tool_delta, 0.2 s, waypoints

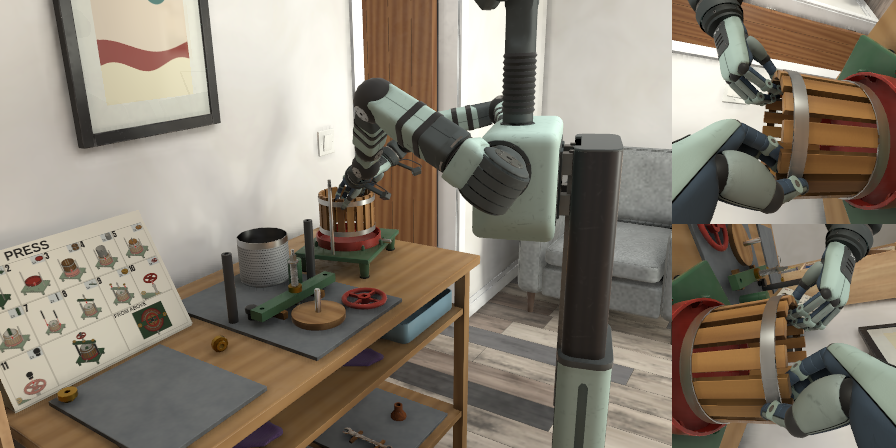R 58 451 1752, -50 85 16, -61 -21 -77, 5, tips 12 30 104, 17 46 105, 2 49 105, -10 52 102. L 1 451 1620, -46 85 25, -13 21 -97, 5, tips 13 -30 104, 18 -46 105, 5 -49 106, -11 -52 101. Base. Camera 643, -1 30 95, 100 5 0

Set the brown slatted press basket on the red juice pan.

R511497514500500500495t508537479i500480489m502487492r500495498 L510501514501500499495t508464479i498519490m499511495r500506498 B500500500
